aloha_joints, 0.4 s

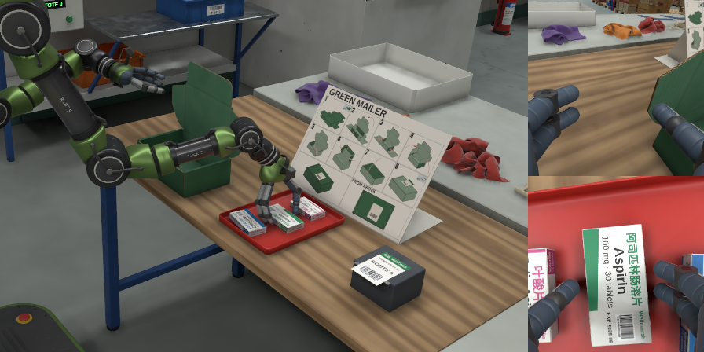R joints 22 20 83 -3 -59 152, 619 -499 805, -1 -37 -93, -100 3 0, 71, tips 0 -44 146, 12 43 147, -12 44 146. L joints 6 4 109 72 -84 37, 622 95 962, 82 -47 -31, -50 -87 0, 70, tips 0 44 145, 12 -43 146, -12 -43 146. Torso joints 564. Base. Camera -492 -1660 1748, 59 66 -46, 77 -64 7
[0.105, 0.068, 1.899, 1.262, -1.469, 0.642, 0.55, 0.000, 0.044, 0.145, 0.012, -0.043, 0.146, -0.012, -0.043, 0.146, 0.389, 0.357, 1.454, -0.051, -1.033, 2.651, 0.56, 0.000, -0.044, 0.146, 0.012, 0.043, 0.147, -0.012, 0.044, 0.146, 0.564, 0.000, 0.000, 0.000]

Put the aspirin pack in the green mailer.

[0.104, 0.070, 1.900, 1.258, -1.471, 0.647, 0.56, 0.000, 0.044, 0.145, 0.012, -0.043, 0.146, -0.012, -0.043, 0.146, 0.390, 0.355, 1.452, -0.049, -1.026, 2.651, 0.38, 0.000, -0.033, 0.146, 0.012, 0.033, 0.147, -0.012, 0.033, 0.147, 0.564, 0.000, 0.000, 0.000]
